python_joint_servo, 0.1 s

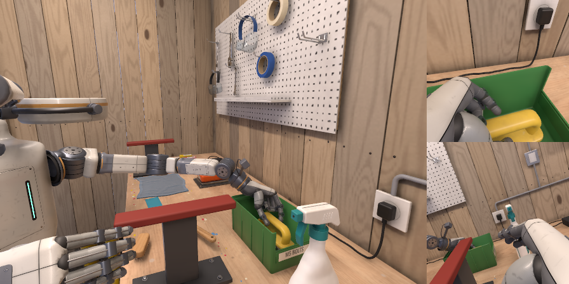R joints 37 32 -11 112 -91 61 -148, 450 -32 1127, -12 91 -41, 89 27 35, 96, tips 15 -12 123, 21 106 124, 4 106 125, -13 107 122, -28 104 102. L joints 68 57 -60 57 -112 42 -121, 639 428 963, 45 -41 -80, -67 -74 -1, 21, tips 15 -22 124, 15 -72 125, 7 -44 66, -10 -42 57, -21 -41 52. Torso joints 552. Camera 745 -219 1342, -42 88 -20, 90 43 -2
right.servo_j([0.639, 0.551, -0.192, 1.947, -1.593, 1.057, -2.585])
right.gripper.move(0.096)
right.move_thumb(0.015, -0.012, 0.123)
right.move_index(0.021, 0.106, 0.124)
right.move_middle(0.004, 0.106, 0.125)
right.move_ring(-0.013, 0.107, 0.122)
right.move_little(-0.028, 0.104, 0.102)
left.servo_j([1.189, 0.994, -1.049, 0.990, -1.955, 0.737, -2.108])
left.gripper.move(0.021)
left.move_thumb(0.015, -0.022, 0.124)
left.move_index(0.015, -0.072, 0.125)
left.move_middle(0.007, -0.044, 0.066)
left.move_ring(-0.010, -0.042, 0.057)
left.move_little(-0.021, -0.041, 0.052)
torso.move(0.552)

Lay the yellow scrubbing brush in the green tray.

left.servo_j([1.190, 0.995, -1.050, 0.990, -1.955, 0.738, -2.107])
left.gripper.move(0.024)
left.move_thumb(0.015, -0.019, 0.124)
left.move_index(0.015, -0.074, 0.125)
left.move_middle(0.007, -0.043, 0.073)
left.move_ring(-0.010, -0.041, 0.063)
left.move_little(-0.021, -0.040, 0.057)
